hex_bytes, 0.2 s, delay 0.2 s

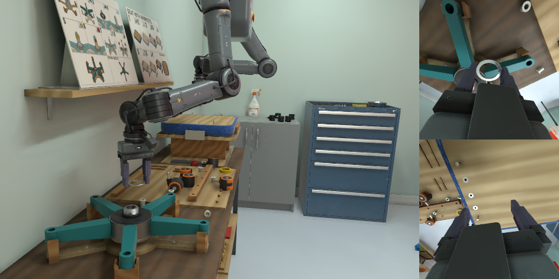R -44 162 1836, 0 100 0, 15 0 99, 94. L -214 329 1004, 0 100 0, 86 0 52, 55. Base. Camera 474, 1 19 98, 100 -3 0

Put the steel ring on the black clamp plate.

80080080080080080000063375B8618008048AC867800800800
